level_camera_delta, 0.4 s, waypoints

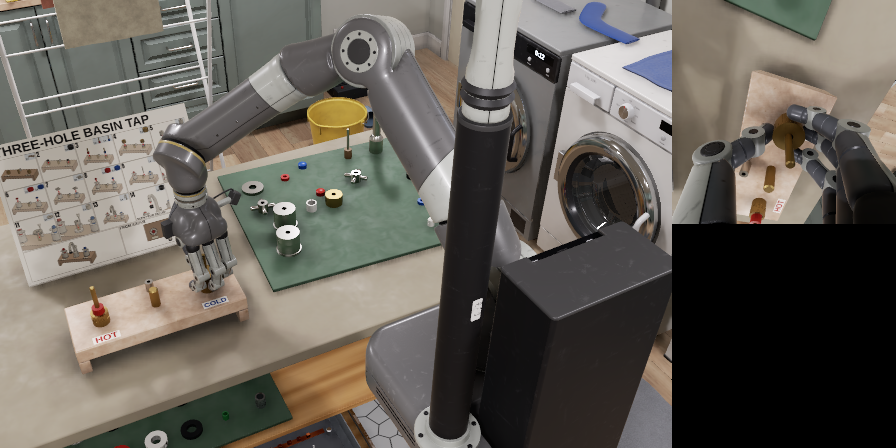R -276 956 1089, 0 100 -1, 63 -1 -78, 33, tips 0 -23 173, 30 12 173, 0 33 178, -30 13 173. Base. Camera 1054, -1 61 79, 100 2 0

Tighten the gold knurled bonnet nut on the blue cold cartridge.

R503499500501529500485t500526489i500497499m500470491r500496500 B500500500
